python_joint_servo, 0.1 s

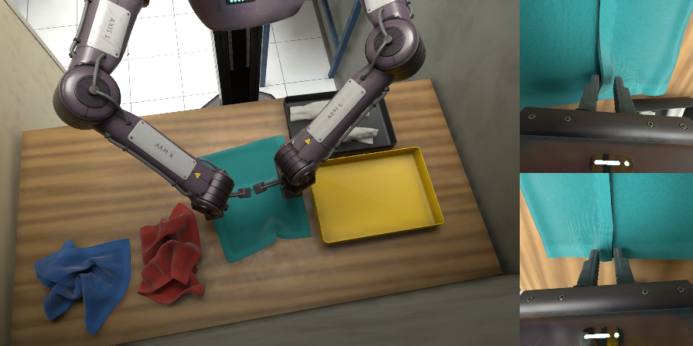R joints 87 28 -125 79 -65 18 51, 435 -198 38, -33 0 -95, 95 0 -33, 20. L joints 87 -1 -128 68 -59 28 71, 431 11 39, -33 0 -95, -95 -1 33, 20. Torso joints 805. Base. Camera 723 -164 1012, -31 11 -94, 25 97 3
right.servo_j([1.514, 0.485, -2.177, 1.385, -1.138, 0.322, 0.895])
right.gripper.move(0.020)
left.servo_j([1.513, -0.014, -2.230, 1.182, -1.036, 0.492, 1.246])
left.gripper.move(0.020)
torso.move(0.805)
base.move(0.000, 0.000, 0.000)

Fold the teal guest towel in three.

right.servo_j([1.555, 0.500, -2.158, 1.416, -1.151, 0.300, 0.908])
left.servo_j([1.561, 0.014, -2.206, 1.229, -1.041, 0.455, 1.258])
